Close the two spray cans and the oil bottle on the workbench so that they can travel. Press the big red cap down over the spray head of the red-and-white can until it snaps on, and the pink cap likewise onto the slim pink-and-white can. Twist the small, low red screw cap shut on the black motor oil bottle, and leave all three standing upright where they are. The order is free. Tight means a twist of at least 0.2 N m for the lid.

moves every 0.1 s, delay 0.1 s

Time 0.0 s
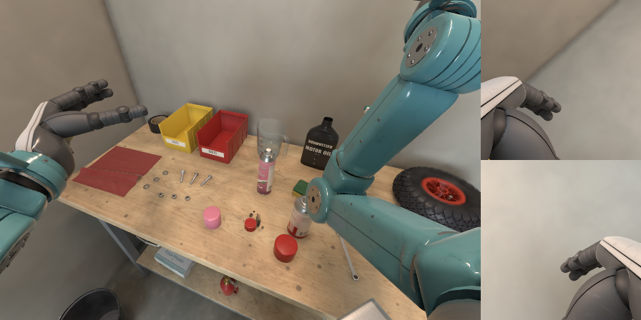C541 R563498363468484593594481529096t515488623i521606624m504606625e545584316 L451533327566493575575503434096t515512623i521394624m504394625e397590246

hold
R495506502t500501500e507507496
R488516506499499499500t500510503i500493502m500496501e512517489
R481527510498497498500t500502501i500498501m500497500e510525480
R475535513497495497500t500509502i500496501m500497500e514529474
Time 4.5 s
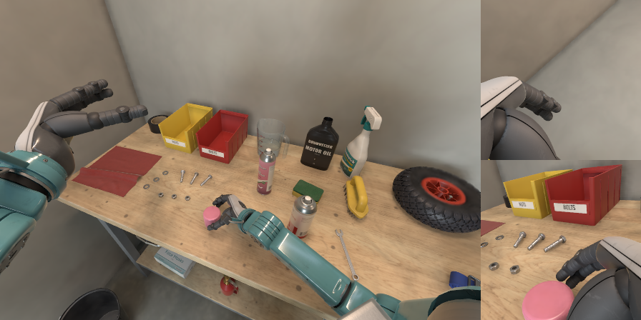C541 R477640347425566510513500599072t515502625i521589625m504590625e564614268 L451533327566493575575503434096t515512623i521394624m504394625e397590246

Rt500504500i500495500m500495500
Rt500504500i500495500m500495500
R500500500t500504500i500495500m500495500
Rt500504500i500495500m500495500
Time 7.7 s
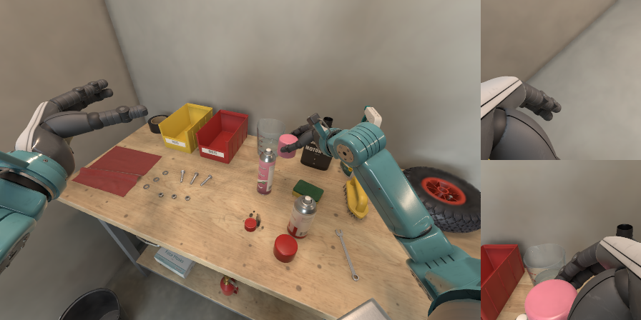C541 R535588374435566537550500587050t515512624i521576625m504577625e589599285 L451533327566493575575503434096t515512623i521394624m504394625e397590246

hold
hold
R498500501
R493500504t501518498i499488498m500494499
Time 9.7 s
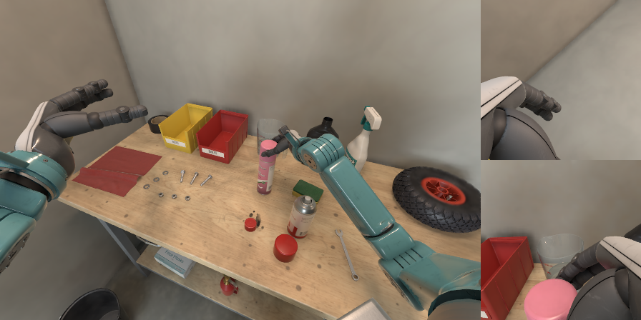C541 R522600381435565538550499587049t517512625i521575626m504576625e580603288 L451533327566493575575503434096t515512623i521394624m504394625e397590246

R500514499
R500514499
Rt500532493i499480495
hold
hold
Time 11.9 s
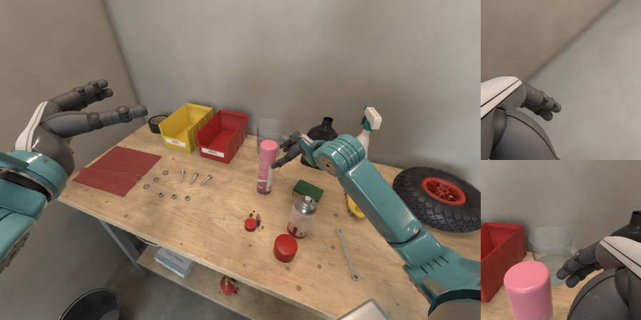C541 R530600369441575530543498590078t515500625i521593626m504593625e590599283 L451533327566493575575503434096t515512623i521394624m504394625e397590246

R485529460495490485500e505501491
R477529464495490486500e495505498
R471530467495491486500e486508503
R468530471495491486500
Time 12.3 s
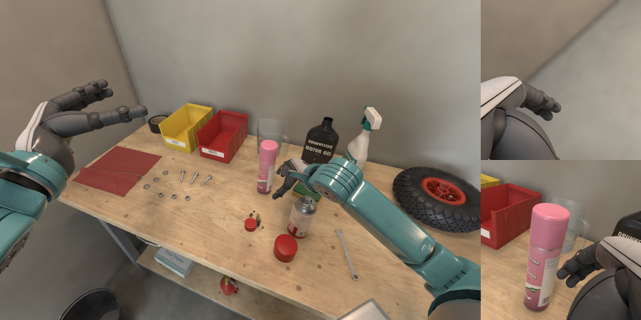C541 R525612352455588517529497596078t515500625i521593626m504593625e593599278 L451533327566493575575503434096t515512623i521394624m504394625e397590246

R469527478495492487500
R473526484496493489500
R481522490497494492500
R489517495498496495500
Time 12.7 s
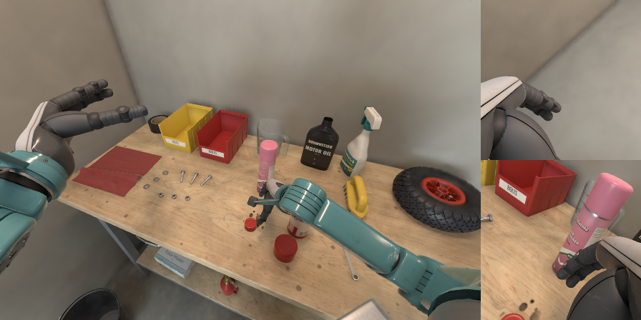C541 R513625341472596506517499598078t515500625i521593626m504593625e584604281 L451533327566493575575503434096t515512623i521394624m504394625e397590246

R495509498499498498500
R498503499
hold
hold
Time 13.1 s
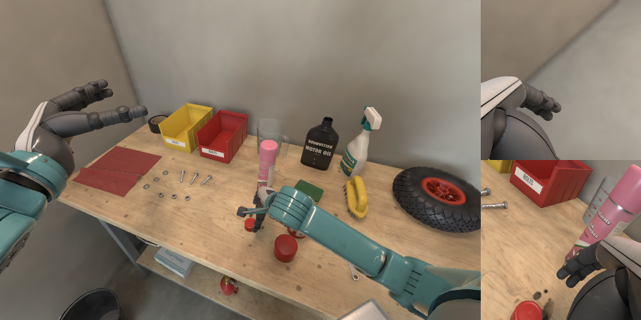C541 R510629340476597504514500599078t515500625i521593626m504593625e581605281 L451533327566493575575503434096t515512623i521394624m504394625e397590246

R498509501t500504500i500497500m500495500
R495518502
R494524502t500504500m500495500
R494524503t500504500i500497500m500495500
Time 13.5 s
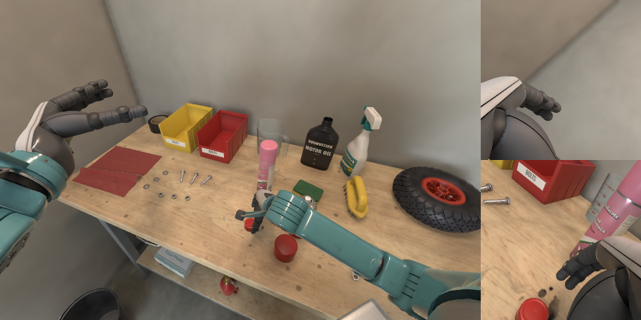C541 R509634340476597504514500599072t515503625i521591626m505589625e580606280 L451533327566493575575503434096t515512623i521394624m504394625e397590246

R494522503500500500500t500504500m500495500
R495518503t500504500i500497500m500495500
R497513502t500504500i500497500m500495500
R498508501t500504500i500497500m500495500
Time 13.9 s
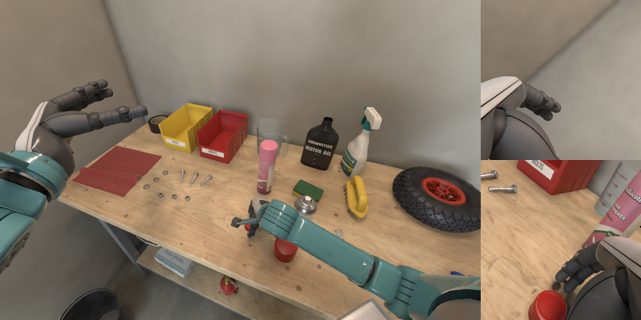C541 R507643342476597503514500599063t516507625i521588626m505583625e578607278 L451533327566493575575503434096t515512623i521394624m504394625e397590246

R499504501t500504500i500497500m500495500
Rt500504500i500497500m500495500
Rt500504500i500497500m500495500
Rt500504500i500496500m499495500
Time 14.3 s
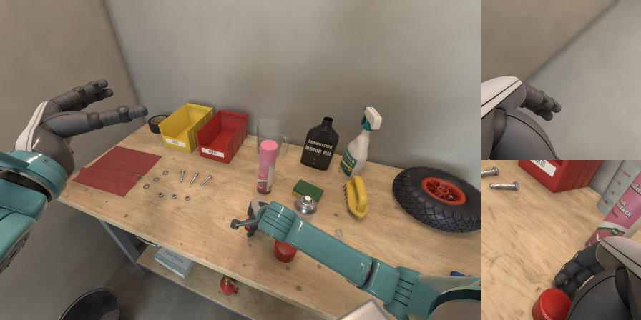C541 R506645342476597503514500599054t516512625i521584626m505577626e577608278 L451533327566493575575503434096t515512623i521394624m504394625e397590246

Rt500504500i500496500m499495500
Rt500504500i500496500m500495500
Rt500504500i500495500m500494500
Rt500504500i500494500m500494500
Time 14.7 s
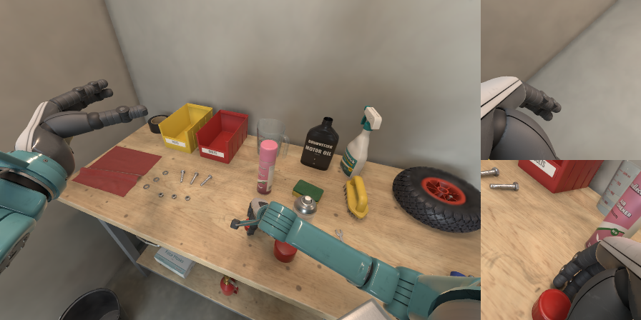C541 R506644342476597504514500599044t516517625i521579626m504571626e577608278 L451533327566493575575503434096t515512623i521394624m504394625e397590246

Rt500504500i500494500m500494500
Rt499500500i500494500m500499500
Ri500493500
Ri500493499
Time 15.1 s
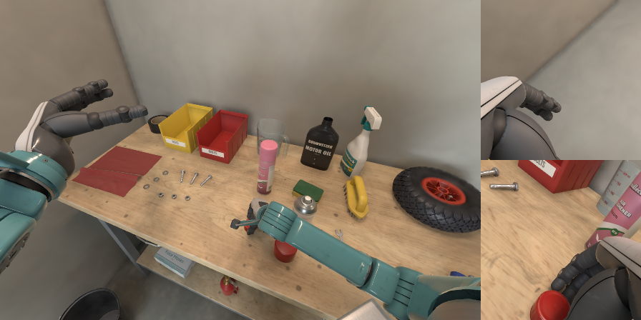C541 R506644342476597504514500599037t515517625i521572626m504567626e577608278 L451533327566493575575503434096t515512623i521394624m504394625e397590246

Ri500493499
Ri500496500
Rt501509499i500496499m500497499
Rt501516497i500493498m500495498
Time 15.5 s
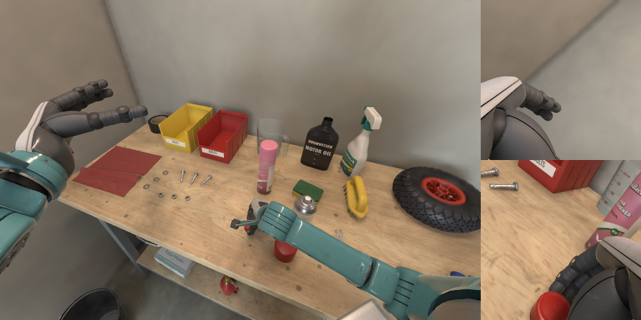C541 R506644342476597504514500599036t515516625i521566626m504567626e577608278 L451533327566493575575503434096t515512623i521394624m504394625e397590246

Rt502521496i499490497m500493498
Rt501519496
Rt501519496i499488497m501493498
R501498500
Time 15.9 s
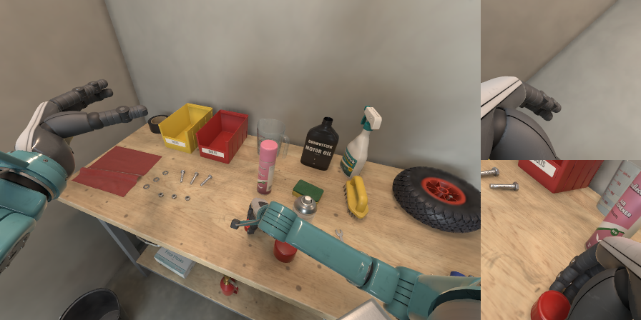C541 R506644342476597504514500599032t515520624i521567625m503566626e577608278 L451533327566493575575503434096t515512623i521394624m504394625e397590246

R505488502e506495507
R510476506500499500500
R519466512
R528462517499498500500
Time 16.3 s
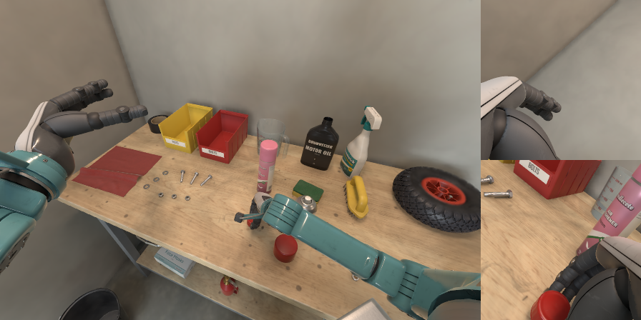C541 R509638344476597503513500599032t515519624i521566626m504566626e580606280 L451533327566493575575503434096t515512623i521394624m504394625e397590246

R533462521
R535463523500498500500
R536465524
R536467525500499500500
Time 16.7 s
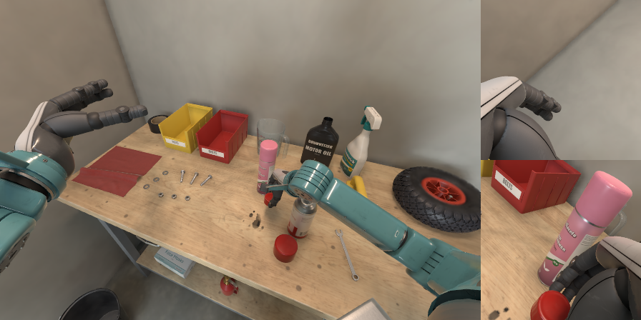C541 R524621352476597503510500599032t515519624i521566626m504566626e590598286 L451533327566493575575503434096t515512623i521394624m504394625e397590246

R537469526
R537469527500499499500e522472510
R538470528
R538472529500499500500
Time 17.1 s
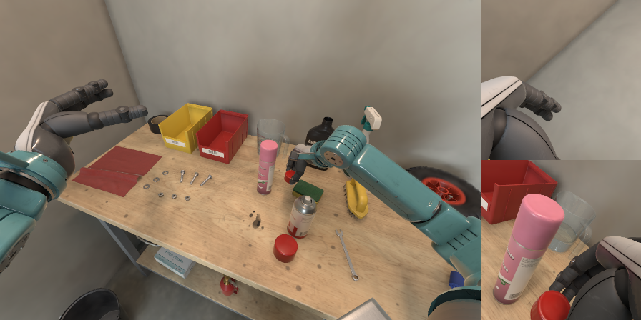C541 R539608363476597502509500600032t515519624i521566626m504566626e599587291 L451533327566493575575503434096t515512623i521394624m504394625e397590246

R538473530
R538474531500499500500
R538476532
R538478533501499500500
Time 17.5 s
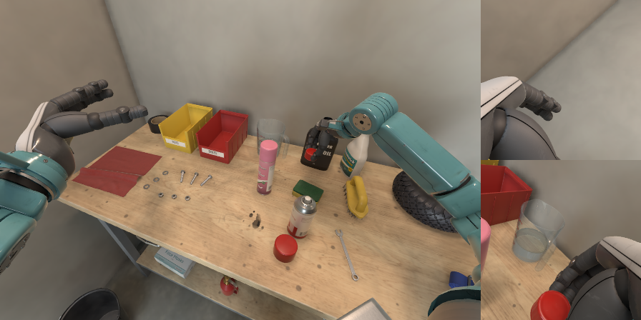C541 R556597376476597501507500600032t515519624i521566626m504566626e605577294 L451533327566493575575503434096t515512623i521394624m504394625e397590246

R537480535
R537482536
R537485537500499499500
R536488538
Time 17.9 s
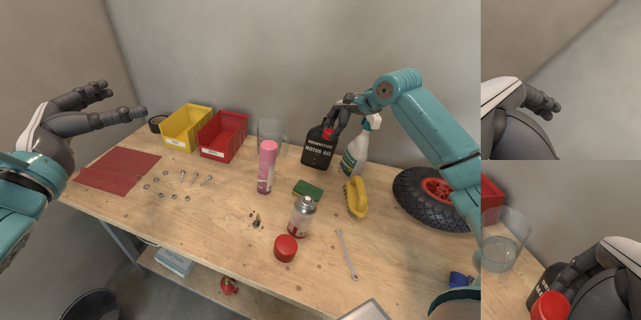C541 R574588393476597501505500600032t515519624i521566626m504566626e602568303 L451533327566493575575503434096t515512623i521394624m504394625e397590246

R531491536
R526495532
R519498525
R513499518
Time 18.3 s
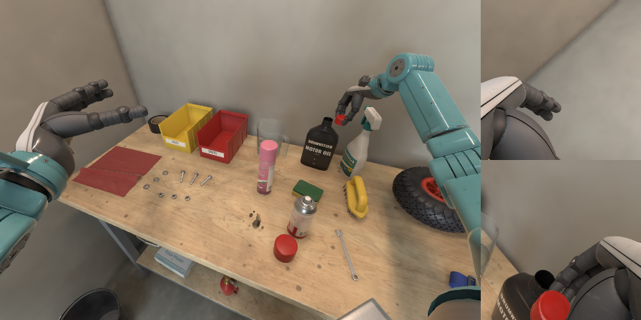C541 R585585405475597501505501600032t515519624i521566626m504566626e596563311 L451533327566493575575503434096t515512623i521394624m504394625e397590246

R507500510
hold
hold
hold
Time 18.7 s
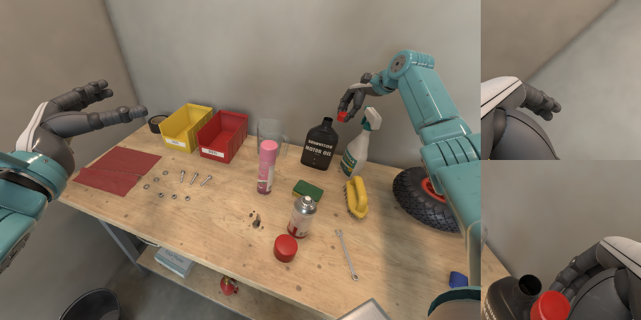C541 R587585409476597501505500600032t515519624i521566626m504566626e592559316 L451533327566493575575503434096t515512623i521394624m504394625e397590246

R493500505505500499500
R485501509509500499500
R482502510511499499500
R483502510511499499500
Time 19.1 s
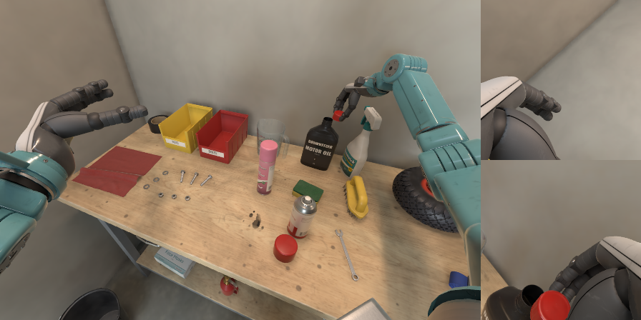C541 R584585411477597509505491600032t515519624i521566626m504566626e592562315 L451533327566493575575503434096t515512623i521394624m504394625e397590246

R487504508509500498500
R491507505507500499500
R496508503
R499508502
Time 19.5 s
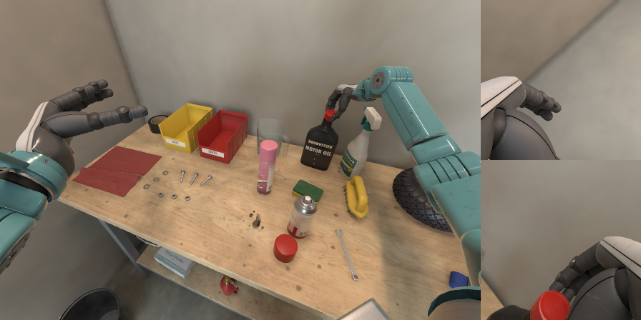C541 R579587415479596521504479598032t515519624i521566626m504566626e592567312 L451533327566493575575503434096t515512623i521394624m504394625e397590246

R501505502
R501503503
R501502505499500500500
R501503505497500500500
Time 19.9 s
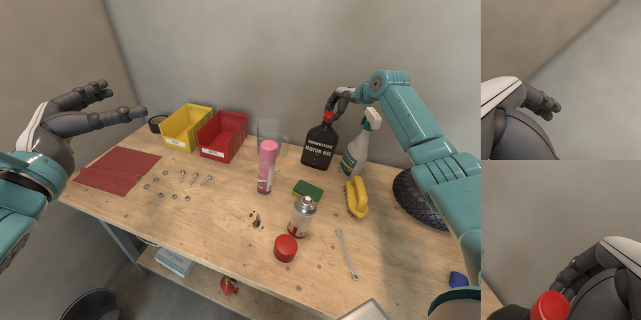C541 R579589416479596521504479598032t515519624i521566626m504566626e592568313 L451533327566493575575503434096t515512623i521394624m504394625e397590246

R500503504493500501500
R500504504490500502500
R500504503488500502500
R500504501488500501500
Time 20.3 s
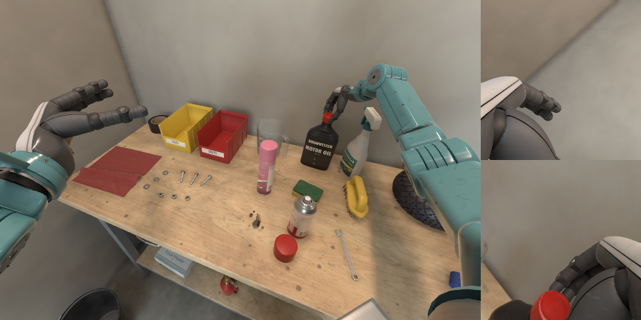C541 R579591417477597510504491599032t515519624i521566626m504566626e587563318 L451533327566493575575503434096t515512623i521394624m504394625e397590246

R500501500493500500500
hold
hold
R500504500t502522495i499486496m500491497
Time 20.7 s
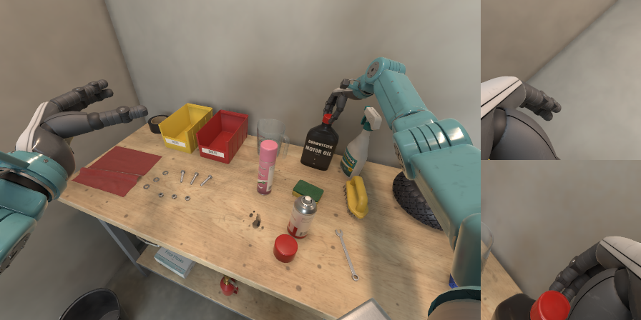C541 R579591417476597501504500600032t515519624i521566626m504566626e581556322 L451533327566493575575503434096t515512623i521394624m504394625e397590246

R500508500500502500500t504533490i499479492m500487495
R500508500500509500500t504537488i499476491
R501506499500518500500t504538487m501486494
R501507498499527500500i499476491
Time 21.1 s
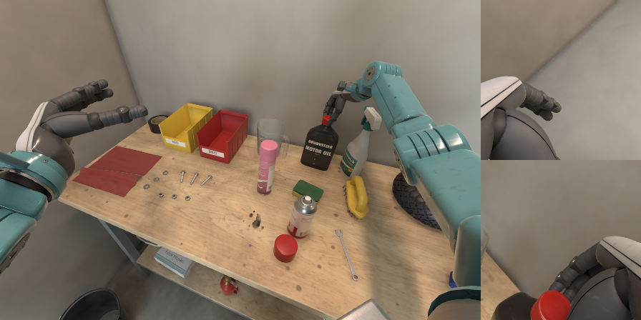C541 R579593417476597504513499599031t515520624i521566625m503565625e582559321 L451533327566493575575503434096t515512623i521394624m504394625e397590246

R501508498499532500500
R501508499499535500500
R501508498499535500500
R500508498499535500500
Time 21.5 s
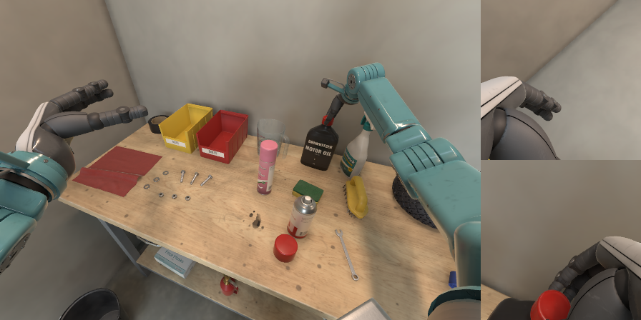C541 R580593417480597514556500583031t516520624i522565625m504565625e583564319 L451533327566493575575503434096t515512623i521394624m504394625e397590246

R500508498499535500500
R500508498499535500500
R499508498499535499500
R499508499499529499500
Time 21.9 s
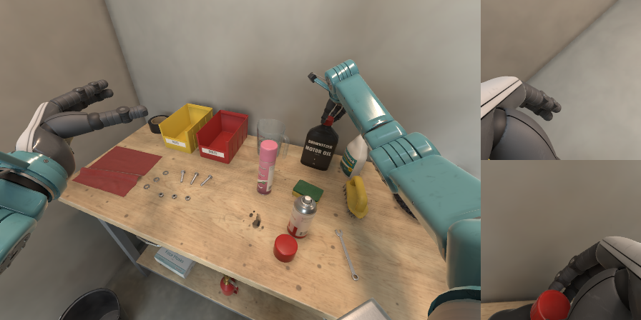C541 R580593417488597522589500546031t516520624i522565625m504565625e575564323 L451533327566493575575503434096t515512623i521394624m504394625e397590246

R499507499499522500500
R500507499499513500500
hold
hold
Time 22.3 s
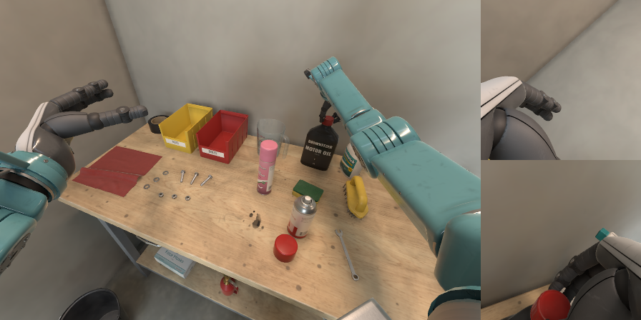C541 R580593416495597525598500520031t516520624i522565625m504565625e565558327 L451533327566493575575503434096t515512623i521394624m504394625e397590246

R500504500t501529492i498482494m500490497
R500501500t500510498i499494498m500496499
R500500500t500499500i500501500m500501500
R500499500499498500500t500499500
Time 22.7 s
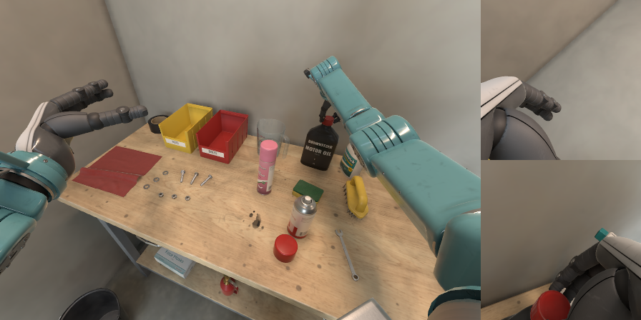C541 R580593416495597524598500520033t516518624i522567625m504566625e564558327 L451533327566493575575503434096t515512623i521394624m504394625e397590246

R499499500500491500500t500499500i501501500m500502500
R498500500500482500500t500499500i500502500m500502500
R499500500500473500500t500496500i500507500m500507500
R500500501500468500500t500494500i499511500m501512500e533513487
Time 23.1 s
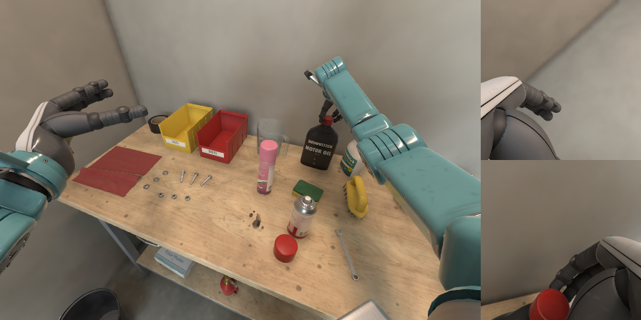C541 R579593416491597522593500538037t516517625i522570626m504568625e569561325 L451533327566493575575503434096t515512623i521394624m504394625e397590246

R500500501500466501500t499498500i499510499
R501500501500466501500t499501500i499504500m500505500
R501500501500465501500m500500499
R501500501500465500500i500498500m500499500
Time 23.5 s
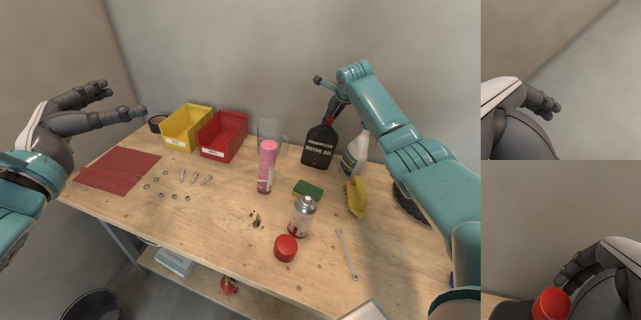C541 R579593416481597514558500582050t515515625i521579626m504579625e583565319 L451533327566493575575503434096t515512623i521394624m504394625e397590246

R501500502500466500500t500501500
R501499502500467501500
R501499501500472501500
R500500501501479500500
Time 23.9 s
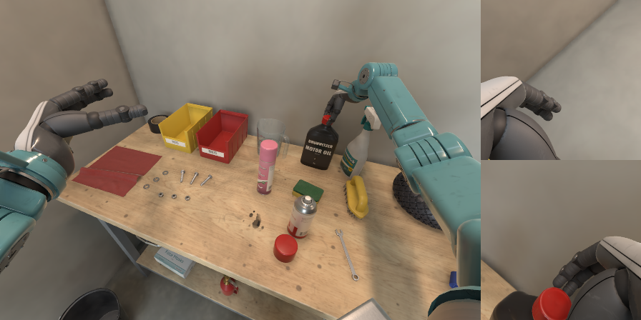C541 R579593416476597504519500598048t515515625i521578625m504578625e584562319 L451533327566493575575503434096t515512623i521394624m504394625e397590246

R500501500500488500500
hold
R500500500
hold
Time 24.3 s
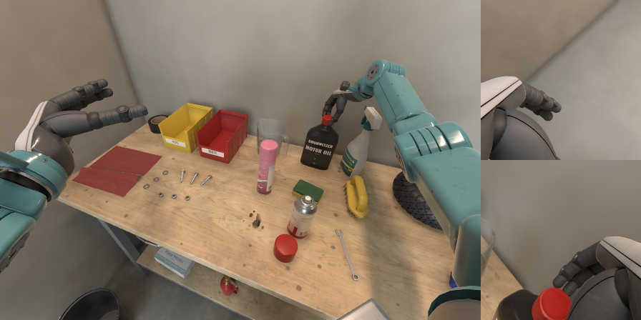C541 R579593416476597501504500600048t515515625i521578625m504578625e582557321 L451533327566493575575503434096t515512623i521394624m504394625e397590246

Rt500503500i500497500m500497500
Rt500505500i500495500m500495500
Rt500505500m500495500
Rt500505500i500495500m500495500
